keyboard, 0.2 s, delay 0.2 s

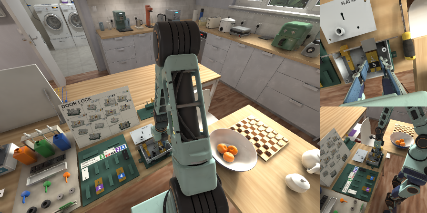R 4 715 406, 0 100 0, 87 0 49, 40. Base. Camera 771, 0 69 73, 100 0 0

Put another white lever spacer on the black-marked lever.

> a14 r21 q4
